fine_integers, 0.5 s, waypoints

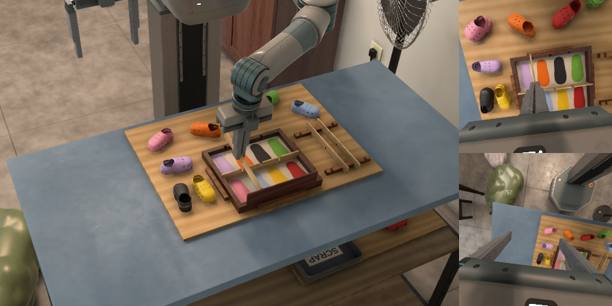R 389 -437 329, 0 0 -100, 0 100 0, 128. L 622 -192 75, -11 1 -99, 3 100 0, 2. Base. Camera 1600 -783 1118, -64 37 -68, 47 88 4
38896,-43728,32876,-5,-31398,-22,12800,62215,-19210,7496,-496,-30315,-80,213,0,0,0

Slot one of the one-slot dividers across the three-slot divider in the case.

38906,-43691,32881,-5,-31398,-21,12800,62450,-19283,6744,-509,-30334,-61,32,-8,-4,-6
